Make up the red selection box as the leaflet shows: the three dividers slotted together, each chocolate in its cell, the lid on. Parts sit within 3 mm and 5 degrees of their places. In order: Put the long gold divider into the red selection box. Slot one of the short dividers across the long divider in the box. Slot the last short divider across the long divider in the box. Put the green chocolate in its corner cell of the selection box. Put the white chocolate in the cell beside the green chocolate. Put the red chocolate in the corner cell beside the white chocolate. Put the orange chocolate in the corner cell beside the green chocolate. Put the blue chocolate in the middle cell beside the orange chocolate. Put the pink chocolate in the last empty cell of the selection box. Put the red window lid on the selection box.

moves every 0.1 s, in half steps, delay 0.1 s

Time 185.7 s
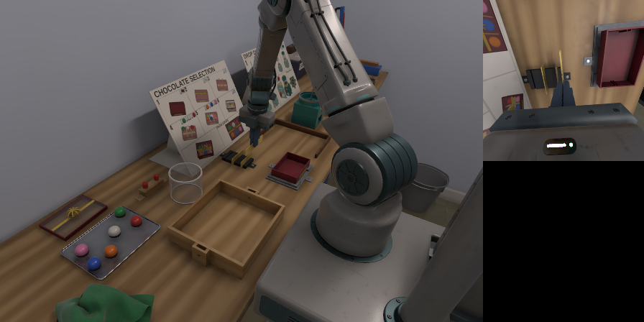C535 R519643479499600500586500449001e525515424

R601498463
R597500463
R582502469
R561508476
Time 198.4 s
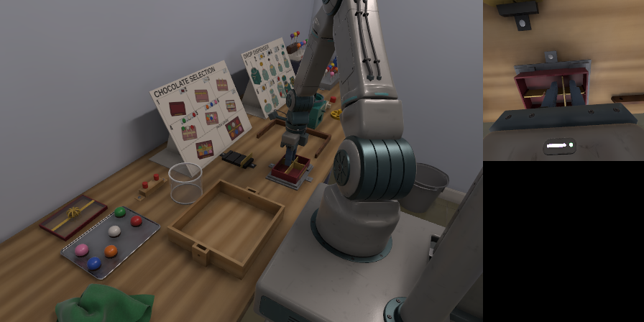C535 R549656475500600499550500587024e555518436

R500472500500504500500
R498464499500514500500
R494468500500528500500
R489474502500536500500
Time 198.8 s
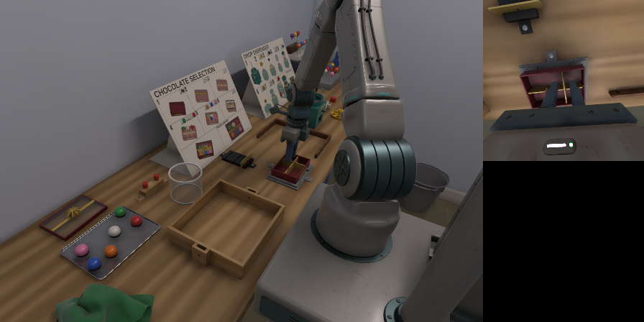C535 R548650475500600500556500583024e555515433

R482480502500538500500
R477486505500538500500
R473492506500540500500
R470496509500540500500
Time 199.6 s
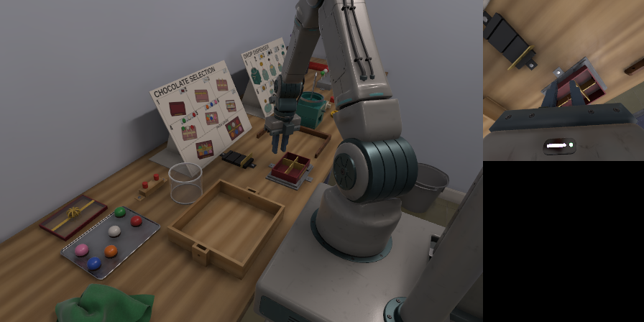C535 R537646477500600499592500539024e543513430

R466498507500538500500
R465498509500538500500
R465500509500538500500
R464500507500538500500
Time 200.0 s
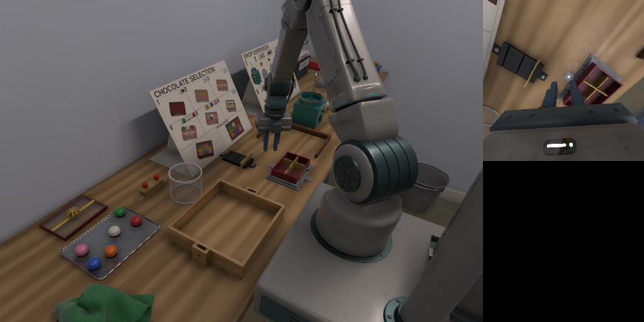C535 R530646479501600499599500511024e536515429

R464500507499540502500
R464498507501540503500
R465498509502538501500
R466500507500538500500
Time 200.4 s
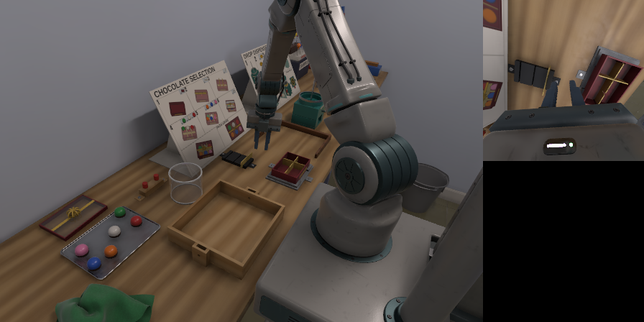C535 R522646480500600500598500482024e529517428

R466500507500538500500
R470504507500538500500
R473510506500536500500
R480518504500522500500
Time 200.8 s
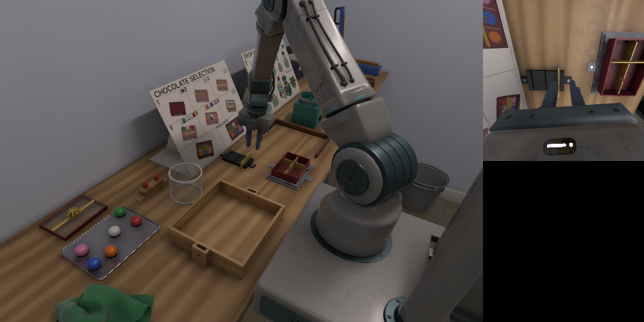C535 R515647482500600500588500452024e520520426

R489524502500508500500
R496518501
hold
hold
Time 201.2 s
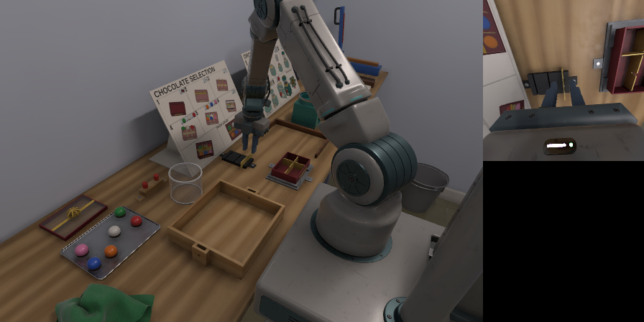C535 R513650482500600499586500449024e519523427

hold
R499508502
R499518502
R500526500
R500528500
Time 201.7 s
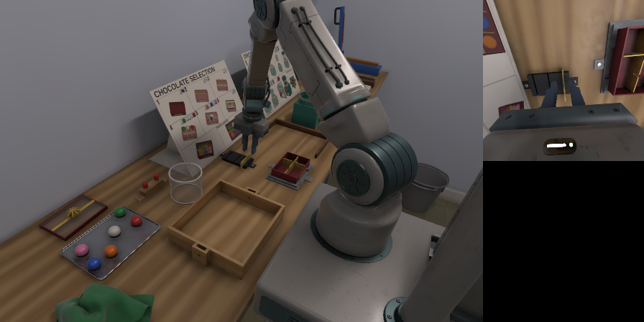C535 R513652482500600500586500449024e519524428

R500526500
R500520500
R500512500
hold
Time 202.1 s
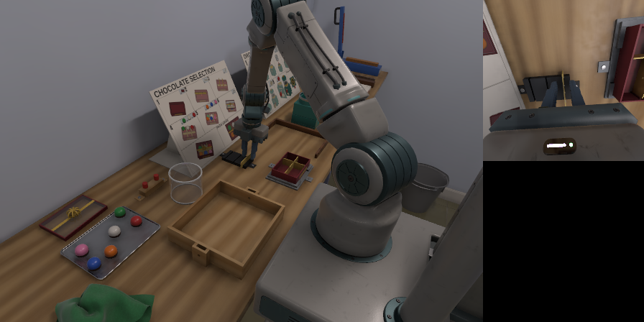C535 R513657482500600499586500449024e518527431

hold
R502500501500500500476
hold
hold
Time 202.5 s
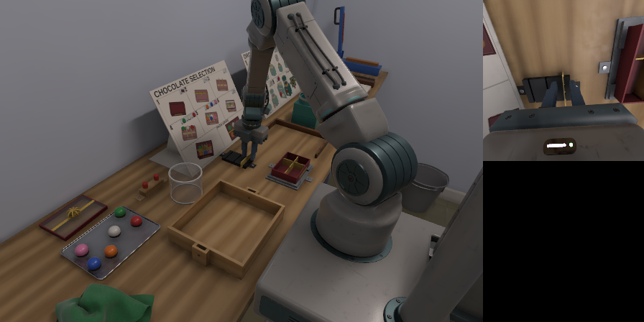C535 R513658483500600500586500449015e518528431

hold
hold
hold
R501484498
R501470498
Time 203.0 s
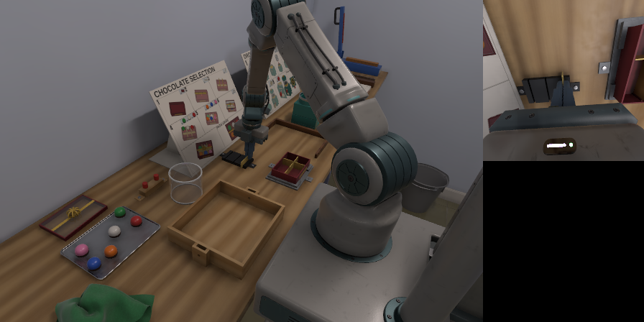C535 R513658483500600499586500449001e518528431

R500458500500494500500
R500456500500488500500
R501458498500476500500
R506468496500468500500
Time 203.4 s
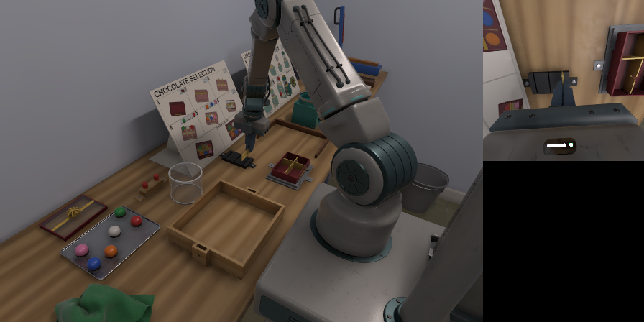C535 R513649482500600500589500455001e519522428

R510476495500464500500
R513482494500462500500
R518486489500462500500
R522490486500462500500
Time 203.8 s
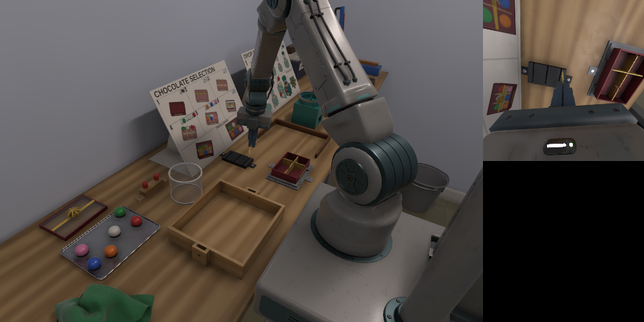C535 R516644481500600500599500484001e525517426

R526496486500464500500
R529500484500464500500
R531500483498462499500
R531500483498462499500
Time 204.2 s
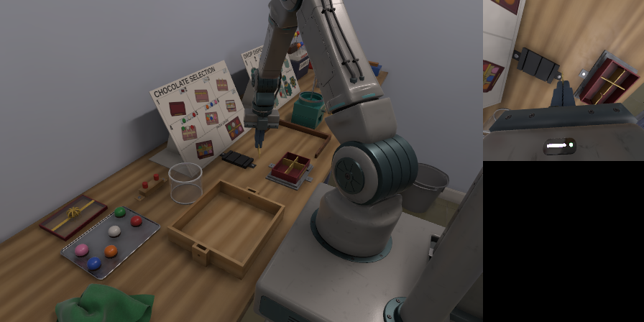C535 R521643478500600500600500508001e530514426

R530500485500464500500
R529500484501464498500
R529500482501462498500
R529500482500462500500
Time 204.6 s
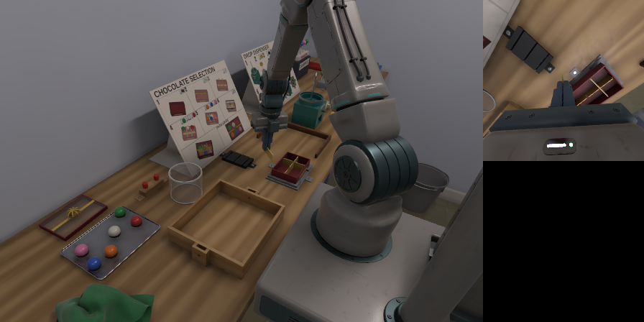C535 R528643475501600499594500535001e536512426

R531498483500464500500
R531498483500464500500
R529500482500462500500
R531500483500462500500
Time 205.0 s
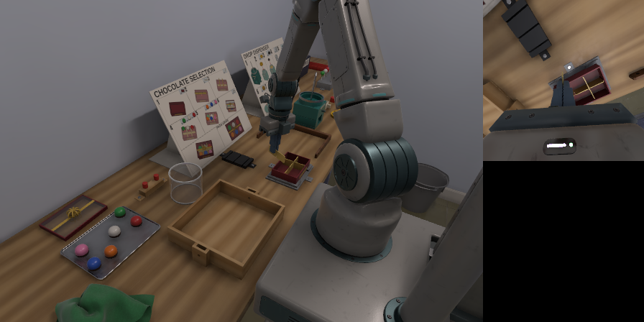C535 R534643471500600500581500559001e542510425

R531500483500462500500
R529502482500464500500
R526504486500464500500
R523508489500466500500
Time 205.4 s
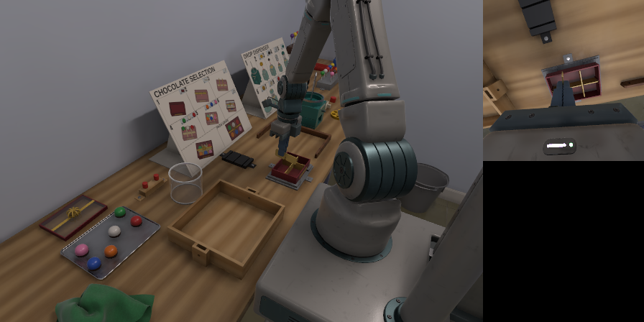C535 R540643467500600500561500579001e549508425

R518516491500480500500
R509522492
R503516497501498498500
hold
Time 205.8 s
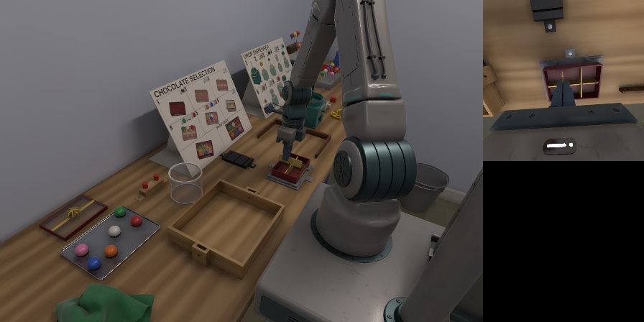C535 R543647466500600500551500586001e552509427

R500500500500500500500
hold
hold
R500502500
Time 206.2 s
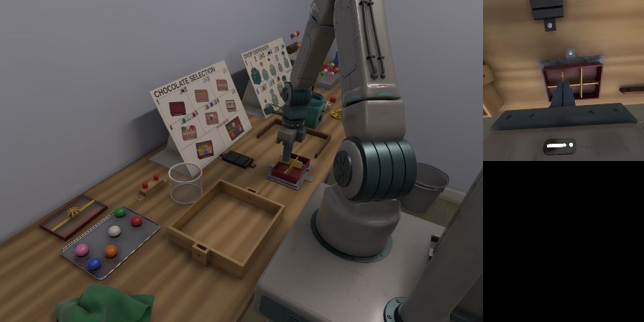C535 R543647466500600500550500586001e552509427

R500506500
R500508500
R500510500
R500512500
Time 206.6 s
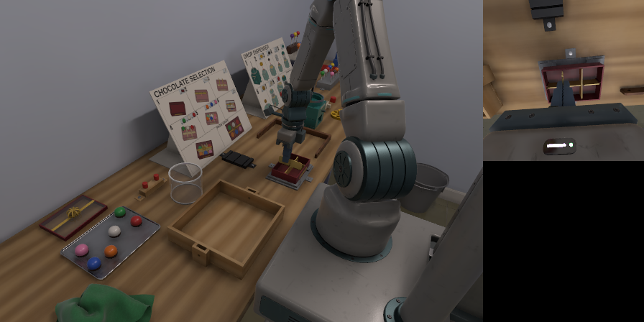C535 R543648466500600500551500586001e551510428

R500512500
R500512500
R500512500
R500512500
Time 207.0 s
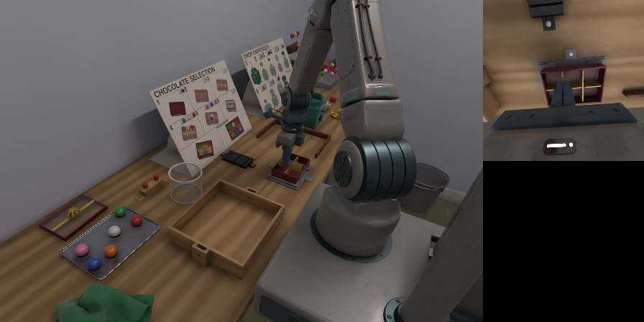C535 R543651466500600500551500586001e551512430

R500512500
R500512500
R500512500
R500510500
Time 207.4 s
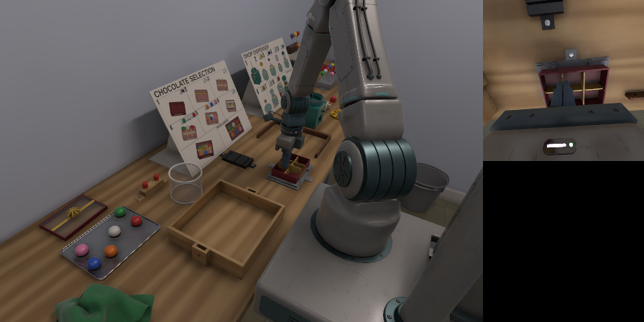C535 R543654466500600500551500586001e551514432

R500510500
R500512500
R500510500
hold
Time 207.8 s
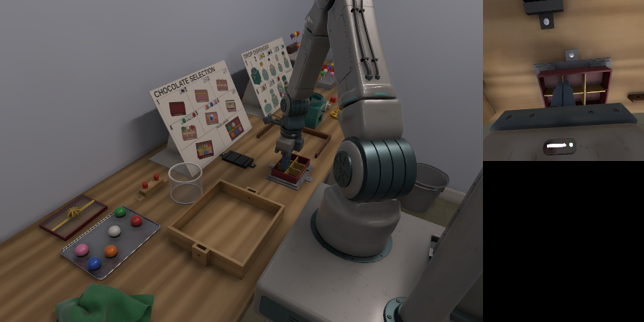C535 R543656466500600500551500586001e550515433

hold
R501500498500500500523
hold
hold
hold
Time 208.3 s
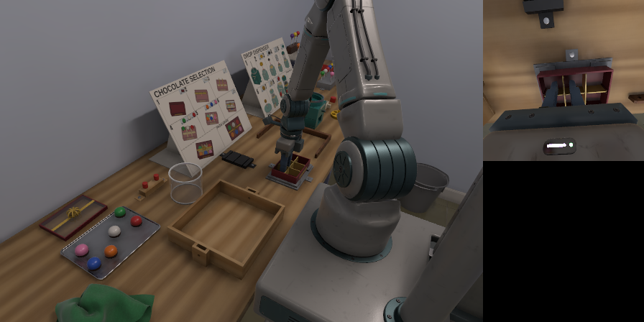C535 R543656466500600500551500586024e550516434

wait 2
R500484500
R500466500
R498444499
R492428497
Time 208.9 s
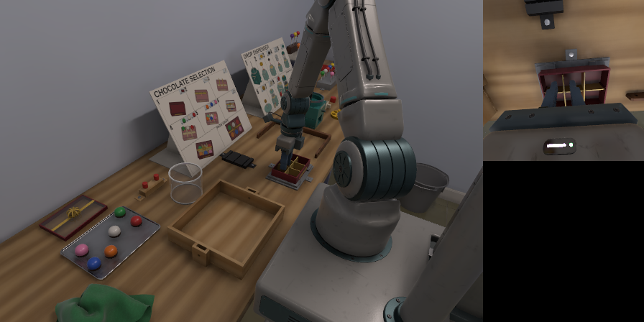C535 R543653466500600500551500586024e551513431

R474426489
R450434479500500500503
R426450469
R410464461
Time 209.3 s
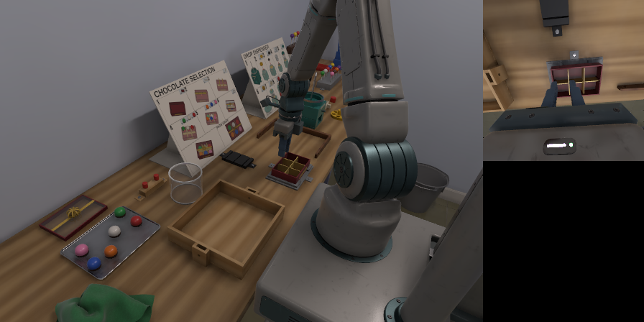C535 R536637463500600500551500586027e548502417

R403478457
R399484455
R399488455
R399490455499500502503
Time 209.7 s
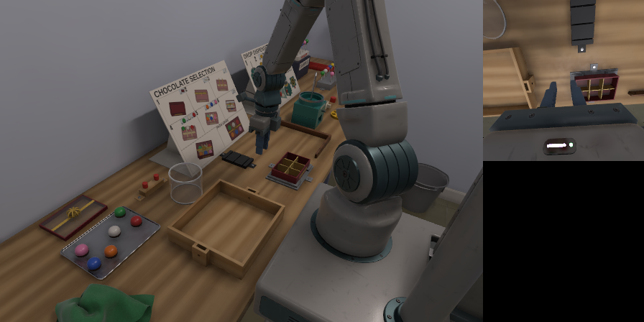C535 R518632454501600500551499586027e540500411

R399492455
R399492455
R399494455
R399494455
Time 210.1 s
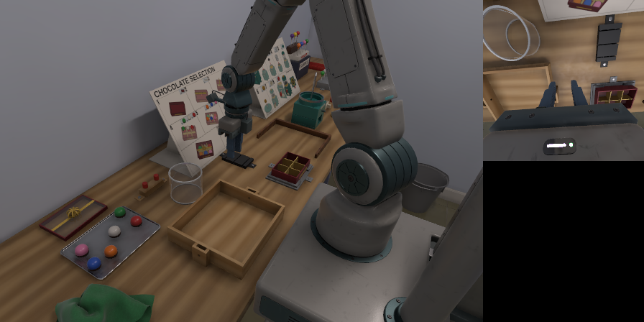C535 R497631445500600500551500586030e530500406

R400496453
R400496453
R402498454
R402500454500500500503
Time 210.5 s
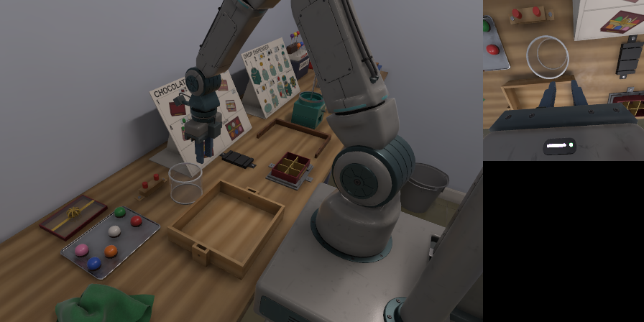C535 R476630435501600500551500586030e520503401

R400504453
R400506451
R402510452
R402514452
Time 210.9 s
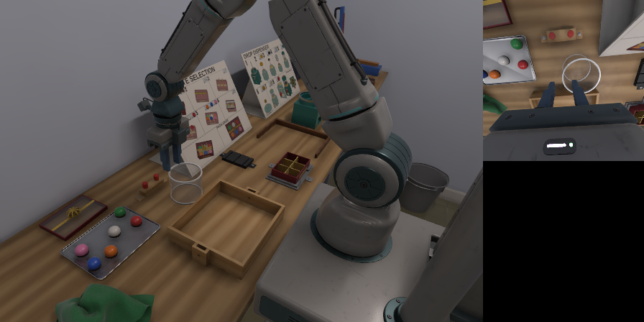C535 R455630425501600500551499586033e508508397

R402518454
R403524455
R411536457499500502500
R422548461
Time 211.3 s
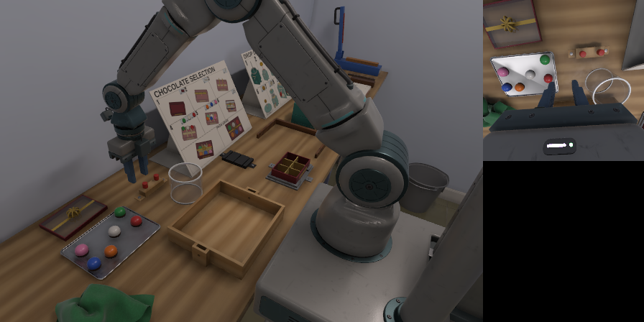C535 R434634415501600500551499586033e496517392

R446560473
R469564485
R489554496
R498538499
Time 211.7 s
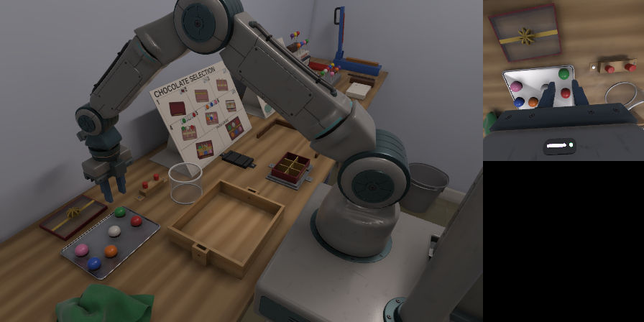C535 R422646409501600500551500586033e485529391

R502520501
hold
hold
hold
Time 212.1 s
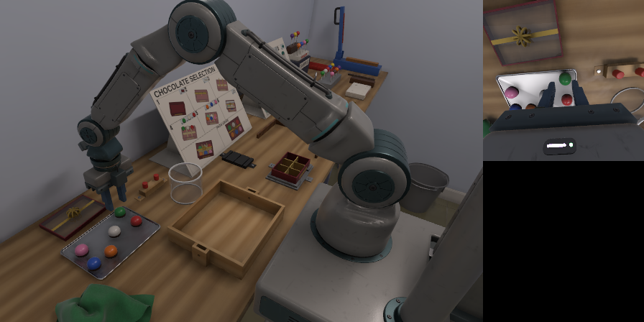C535 R422651409500600500551500586033e483532391

R501506503
R503516503
R503522503
R503522503500500500497
